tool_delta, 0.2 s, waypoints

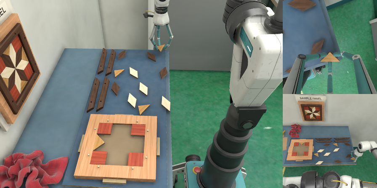R 85 749 1135, 0 100 1, 79 -1 61, 27, tips 0 -19 199, 17 10 199, -18 11 199. Base. Camera 799, -1 70 72, 100 2 0

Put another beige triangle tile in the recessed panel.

R470455485499498478485t500506499i491495498m510494497 B500500500
